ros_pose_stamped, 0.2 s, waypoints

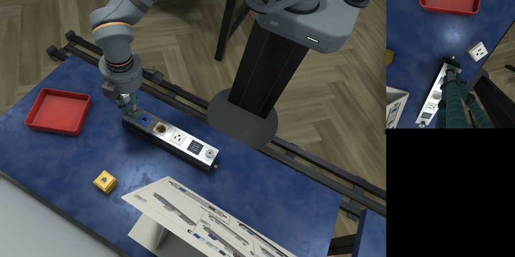R 606 -279 79, 1 0 -100, -36 -93 -1, 23. Camera 916 53 751, -46 -18 -87, -49 87 8
pose: {position: {x: 0.6062, y: -0.2788, z: 0.0793}, orientation: {x: -0.983, y: 0.185, z: -0.004, w: 0.002}}
gripper: {position: 0.0227}

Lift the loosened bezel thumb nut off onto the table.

pose: {position: {x: 0.6062, y: -0.2788, z: 0.0812}, orientation: {x: -0.997, y: -0.072, z: -0.005, w: -0.001}}
gripper: {position: 0.0172}
